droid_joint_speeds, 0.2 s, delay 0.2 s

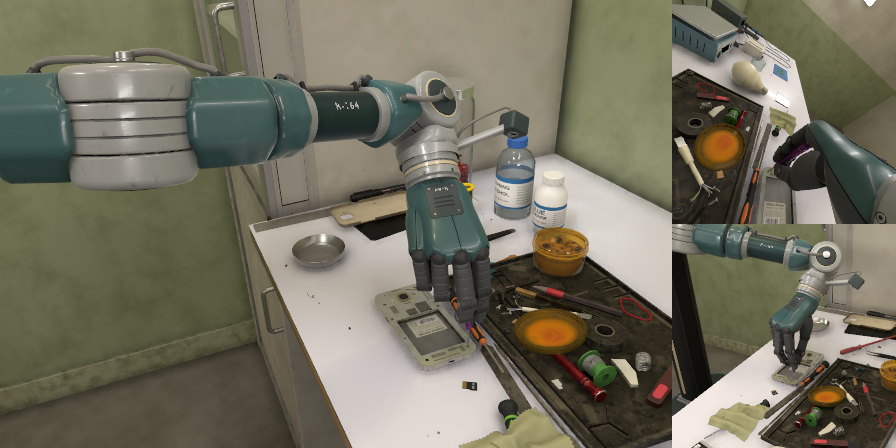R joints 89 25 -107 48 64 -102 129, 666 -332 59, 2 -14 -99, -28 -95 13, 0, tips 15 41 124, 24 56 126, 6 54 125, -10 41 62, -21 40 56. Torso joints 581. Camera 398 -757 447, 26 83 -49, 94 -33 -8

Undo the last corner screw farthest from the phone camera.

[0.00, 0.00, 0.00, 0.00, 0.00, 0.00, 0.00, 1.00, 0.000, 0.000, 0.000, 0.000, 0.000, 0.000, 0.000, 0.000, 0.000, 0.000, 0.000, 0.000, 0.000, 0.000, 0.000, 0.000]
